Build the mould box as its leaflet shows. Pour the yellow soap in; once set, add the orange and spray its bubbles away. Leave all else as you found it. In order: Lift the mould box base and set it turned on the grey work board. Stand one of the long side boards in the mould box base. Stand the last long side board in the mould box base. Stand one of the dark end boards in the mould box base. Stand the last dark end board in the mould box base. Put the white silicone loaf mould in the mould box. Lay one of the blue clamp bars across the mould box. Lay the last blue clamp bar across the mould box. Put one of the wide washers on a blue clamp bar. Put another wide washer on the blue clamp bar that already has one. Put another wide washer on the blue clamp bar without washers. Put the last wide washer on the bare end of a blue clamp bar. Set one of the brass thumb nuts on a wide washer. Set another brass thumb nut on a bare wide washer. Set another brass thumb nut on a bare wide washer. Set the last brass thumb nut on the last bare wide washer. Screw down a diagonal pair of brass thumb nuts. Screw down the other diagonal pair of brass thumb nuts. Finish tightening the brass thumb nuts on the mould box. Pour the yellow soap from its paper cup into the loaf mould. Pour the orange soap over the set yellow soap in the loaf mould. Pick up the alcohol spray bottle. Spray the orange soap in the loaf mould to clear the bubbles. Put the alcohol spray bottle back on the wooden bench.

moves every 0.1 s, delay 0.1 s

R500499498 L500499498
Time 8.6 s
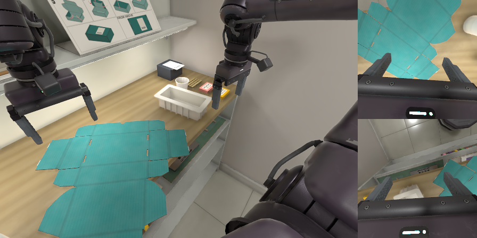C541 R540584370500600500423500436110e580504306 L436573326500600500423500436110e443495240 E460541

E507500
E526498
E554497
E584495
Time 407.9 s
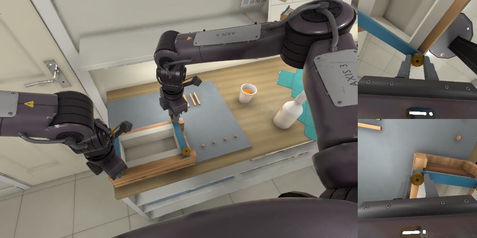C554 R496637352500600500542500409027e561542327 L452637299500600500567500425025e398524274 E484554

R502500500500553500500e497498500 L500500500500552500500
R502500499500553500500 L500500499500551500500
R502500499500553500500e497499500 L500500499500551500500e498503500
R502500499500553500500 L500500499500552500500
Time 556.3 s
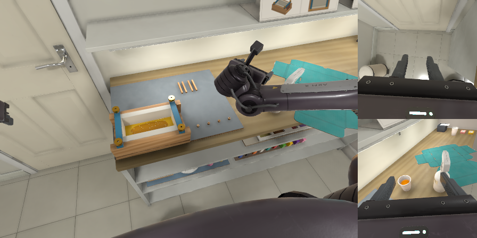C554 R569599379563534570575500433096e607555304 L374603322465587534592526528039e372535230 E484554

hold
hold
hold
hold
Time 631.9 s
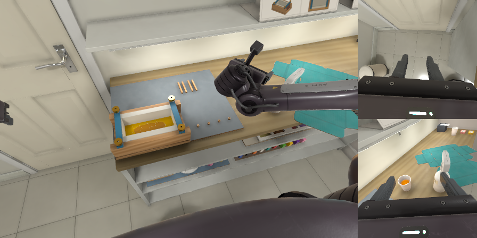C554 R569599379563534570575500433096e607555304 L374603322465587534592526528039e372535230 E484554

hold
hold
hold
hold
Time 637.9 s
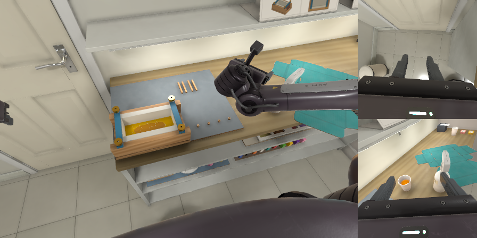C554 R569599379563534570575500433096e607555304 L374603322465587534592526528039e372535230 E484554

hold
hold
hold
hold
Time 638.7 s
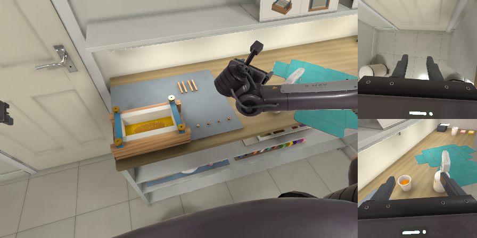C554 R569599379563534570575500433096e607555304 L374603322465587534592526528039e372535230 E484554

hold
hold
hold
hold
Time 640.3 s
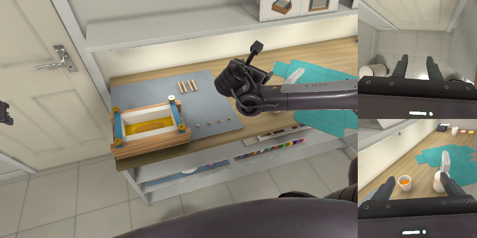C554 R569599379563534570575500433096e607555304 L374603322465587534592526528039e372535230 E484554

hold
hold
hold
hold
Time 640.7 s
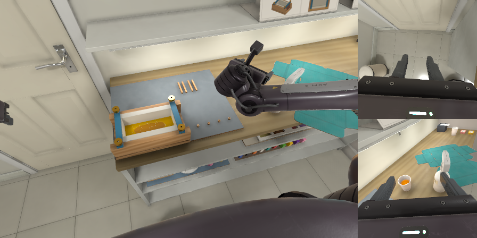C554 R569599379563534570575500433096e607555304 L374603322465587534592526528039e372535230 E484554

hold
hold
hold
hold
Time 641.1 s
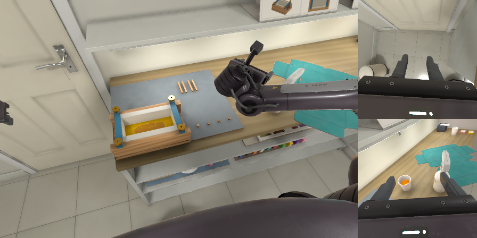C554 R569599379563534570575500433096e607555304 L374603322465587534592526528039e372535230 E484554

hold
hold
hold
hold
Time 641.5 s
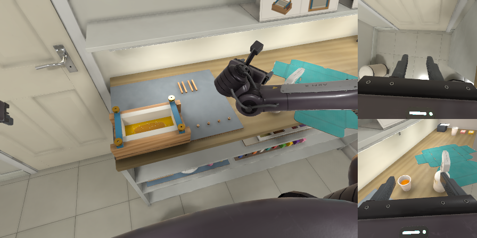C554 R569599379563534570575500433096e607555304 L374603322465587534592526528039e372535230 E484554

hold
hold
hold
hold
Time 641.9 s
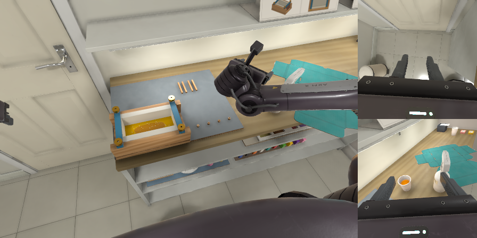C554 R569599379563534570575500433096e607555304 L374603322465587534592526528039e372535230 E484554

hold
hold
hold
hold
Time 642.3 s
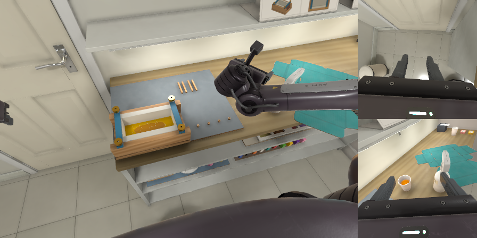C554 R569599379563534570575500433096e607555304 L374603322465587534592526528039e372535230 E484554

hold
hold
hold
hold
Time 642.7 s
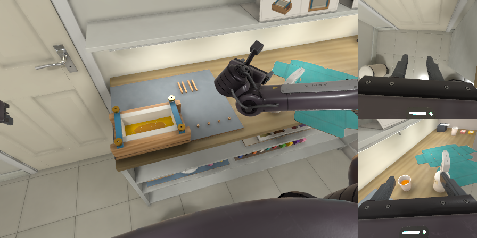C554 R569599379563534570575500433096e607555304 L374603322465587534592526528039e372535230 E484554

hold
hold
hold
hold
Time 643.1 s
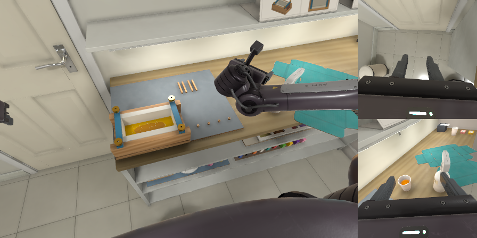C554 R569599379563534570575500433096e607555304 L374603322465587534592526528039e372535230 E484554

hold
hold
hold
hold
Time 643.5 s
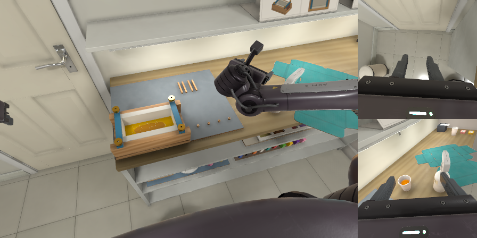C554 R569599379563534570575500433096e607555304 L374603322465587534592526528039e372535230 E484554

hold
hold
hold
hold
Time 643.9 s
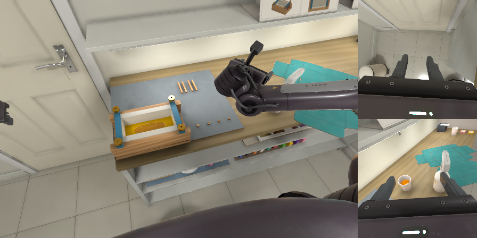C554 R569599379563534570575500433096e607555304 L374603322465587534592526528039e372535230 E484554

hold
hold
hold
hold
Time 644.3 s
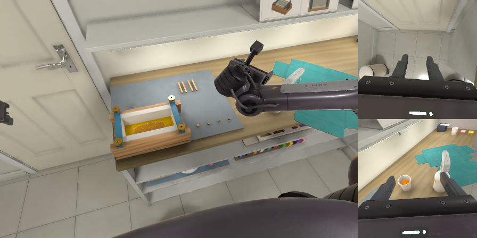C554 R569599379563534570575500433096e607555304 L374603322465587534592526528039e372535230 E484554

hold
hold
hold
hold
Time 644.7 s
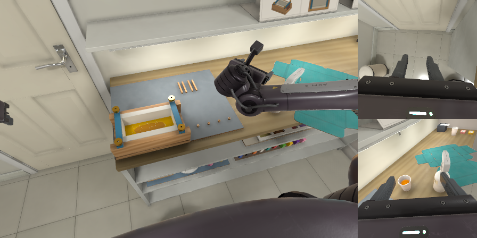C554 R569599379563534570575500433096e607555304 L374603322465587534592526528039e372535230 E484554

hold
hold
hold
hold
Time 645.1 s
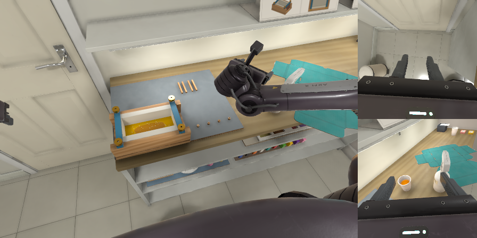C554 R569599379563534570575500433096e607555304 L374603322465587534592526528039e372535230 E484554

hold
hold
hold
hold
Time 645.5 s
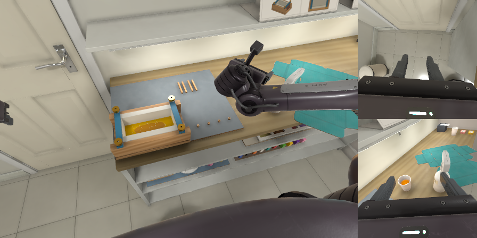C554 R569599379563534570575500433096e607555304 L374603322465587534592526528039e372535230 E484554

hold
hold
hold
hold
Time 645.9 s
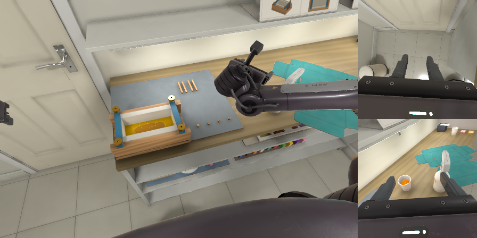C554 R569599379563534570575500433096e607555304 L374603322465587534592526528039e372535230 E484554

hold
hold
hold
hold
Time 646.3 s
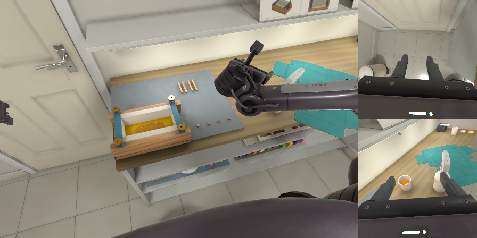C554 R569599379563534570575500433096e607555304 L374603322465587534592526528039e372535230 E484554

hold
hold
hold
hold
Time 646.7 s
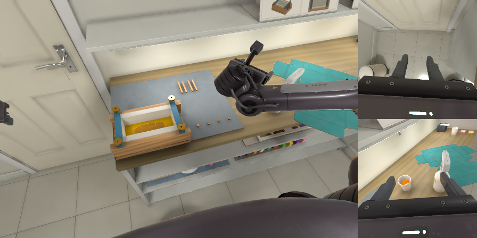C554 R569599379563534570575500433096e607555304 L374603322465587534592526528039e372535230 E484554

hold
hold
hold
hold
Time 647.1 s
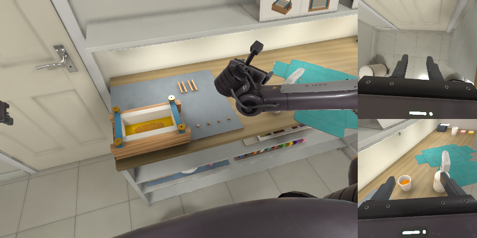C554 R569599379563534570575500433096e607555304 L374603322465587534592526528039e372535230 E484554

hold
hold
hold
hold
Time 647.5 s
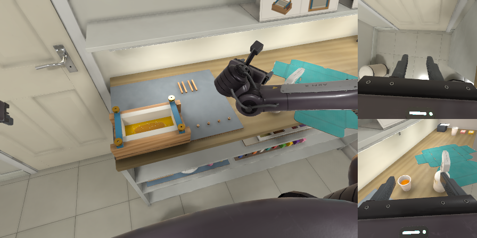C554 R569599379563534570575500433096e607555304 L374603322465587534592526528039e372535230 E484554

hold
hold
hold
hold
